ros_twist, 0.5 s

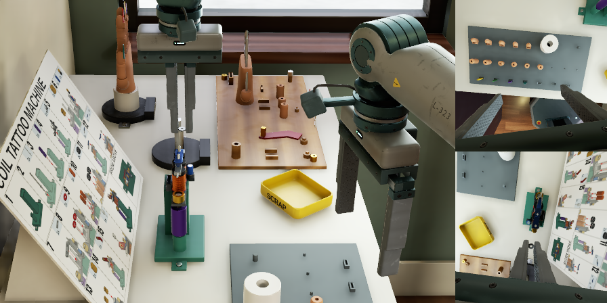R 699 -154 179, 0 0 -100, 97 -22 0, 12. L 527 196 177, 0 0 -100, 0 -100 0, 128. Base. Camera 914 925 767, -23 -83 -50, -97 25 1

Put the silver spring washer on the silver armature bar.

right_twist: {linear: {x: 0.017, y: 0.059, z: 0.003}, angular: {x: 0.00, y: 0.00, z: 0.00}}
right_gripper: {position: 0.009}
left_twist: {linear: {x: 0.000, y: 0.001, z: 0.000}, angular: {x: 0.00, y: 0.00, z: 0.00}}
left_gripper: {position: 0.128}
cmd_vel: {linear: {x: 0.000, y: 0.000}, angular: {z: 0.000}}
